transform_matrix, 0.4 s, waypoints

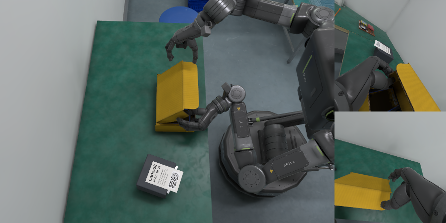R 568 -82 998, -4 31 -95, 97 -23 -12, 72, tips 15 3 125, 24 90 125, 7 90 125, -10 40 66, -22 39 59. L 569 108 883, 96 -11 -25, -10 -99 6, 0, tips 17 -40 124, 23 -53 125, 7 -52 126, -10 -43 56, -22 -42 51. Base. Camera 635 533 1818, -2 -44 -90, -100 -2 3
right matrix: 0.257 0.965 -0.043 0.568 0.921 -0.231 0.313 -0.082 0.292 -0.120 -0.949 0.998; gripper: 0.072; thumb: 0.015 0.003 0.125; index: 0.024 0.090 0.125; middle: 0.007 0.090 0.125; ring: -0.010 0.040 0.066; little: -0.022 0.039 0.059
left matrix: 0.258 -0.100 0.961 0.569 0.035 -0.993 -0.113 0.108 0.965 0.063 -0.253 0.883; gripper: 0.000; thumb: 0.017 -0.040 0.124; index: 0.023 -0.053 0.125; middle: 0.007 -0.052 0.126; ring: -0.010 -0.043 0.056; little: -0.022 -0.042 0.051
base: 0.000 0.000 0.000

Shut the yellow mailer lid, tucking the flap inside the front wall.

right matrix: 0.019 0.964 -0.267 0.564 0.999 -0.010 0.036 -0.007 0.032 -0.267 -0.963 0.974; middle: 0.006 0.091 0.125; little: -0.021 0.039 0.059
left matrix: 0.265 -0.105 0.959 0.570 0.033 -0.992 -0.118 0.107 0.964 0.063 -0.259 0.878; thumb: 0.020 -0.062 0.115; index: 0.022 -0.046 0.122; middle: 0.005 -0.037 0.117; ring: -0.010 -0.044 0.056; little: -0.021 -0.041 0.052
